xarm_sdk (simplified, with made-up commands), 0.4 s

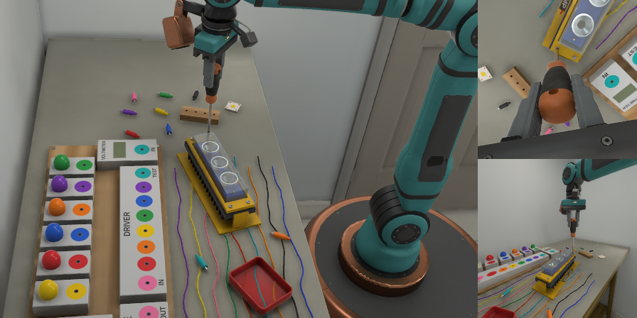R 604 -29 225, 0 0 -100, 57 82 0, 30. Camera 772 1084 971, -17 -74 -65, -99 13 10
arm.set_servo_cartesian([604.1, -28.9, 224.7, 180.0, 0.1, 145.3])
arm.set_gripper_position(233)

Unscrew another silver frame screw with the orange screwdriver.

arm.set_servo_cartesian([603.7, -28.2, 223.6, 180.2, -0.2, 202.7])
arm.set_gripper_position(162)
